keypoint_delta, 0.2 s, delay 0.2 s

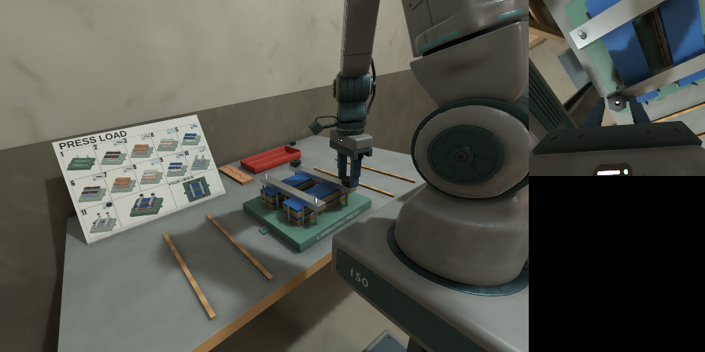R 189 288 568, 0 100 -1, -26 1 96, 43. Base. Camera 404, -4 42 91, 99 10 0

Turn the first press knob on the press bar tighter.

R501500499492499527506499475 B500500500
